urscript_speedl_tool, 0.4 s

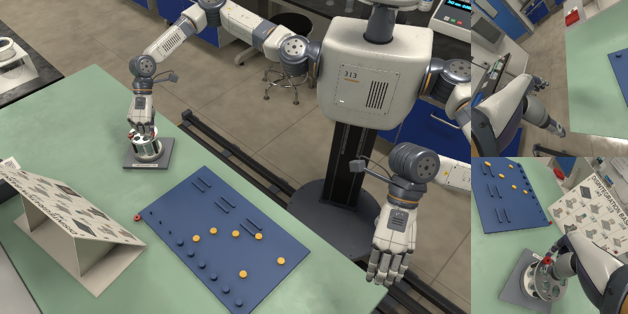R -332 883 922, -1 100 -1, -12 -1 -99, 6, tips 12 32 124, 17 60 126, 7 45 70, -10 41 62, -22 41 56. L 265 778 407, 0 100 0, 36 0 93, 96, tips 15 12 123, 21 -106 124, 4 -106 125, -13 -107 122, -28 -104 102. Base. Camera 1008, -4 74 67, 100 6 0

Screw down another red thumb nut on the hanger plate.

speedl(in_tool([0.000, 0.000, 0.000, 0.00, 0.00, 0.00]), a=5) # right
rq_move(223) # right
set_thumb([-0.009, -0.046, 0.009]) # right
set_index([-0.005, 0.044, 0.009]) # right
set_middle([0.000, 0.000, 0.000]) # right
set_ring([0.000, 0.000, 0.000]) # right
set_little([0.000, 0.000, 0.000]) # right
speedl(in_tool([0.000, 0.000, 0.000, 0.00, 0.00, 0.00]), a=5) # left
rq_move(0) # left
set_thumb([0.000, 0.000, 0.000]) # left
set_index([0.000, 0.000, 0.000]) # left
set_middle([0.000, 0.000, 0.000]) # left
set_ring([0.000, 0.000, 0.000]) # left
set_little([0.000, 0.000, 0.000]) # left
set_base([0.000, 0.000, 0.000])
